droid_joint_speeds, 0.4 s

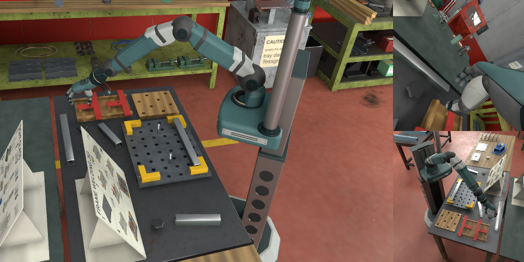R joints -12 53 79 1 -19, 768 150 131, 22 -15 -96, 89 45 13, 50, tips 15 14 125, 24 79 125, 6 79 125. Torso joints 696. Base. Camera -57 1483 1196, 17 -77 -61, -95 -28 10

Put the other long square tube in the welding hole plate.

[-0.28, 0.28, -0.71, 0.70, 0.01, 0.48, 0.000, 0.000, 0.000, 0.000, 0.000, 0.000, 0.000, 0.000, 0.000, 0.000, 0.000, 0.000, 0.000]
